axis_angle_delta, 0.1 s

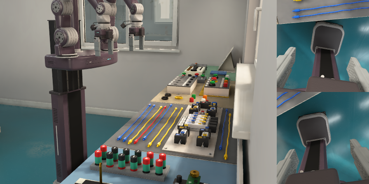R 301 -161 386, 1 0 -100, 0 -100 0, 94. L 324 110 392, 1 0 -100, 0 -100 0, 94. Base. Camera 1326 -1392 559, -53 81 -23, 83 55 0

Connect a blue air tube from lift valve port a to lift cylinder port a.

right position: 0.8 -0.2 -0.2; rotation: 0.15 0.99 -0.01 0.5
left position: 0.8 -0.1 -0.2; rotation: 0.16 0.99 0.05 0.5
base: 4.6 -1.0 4.9
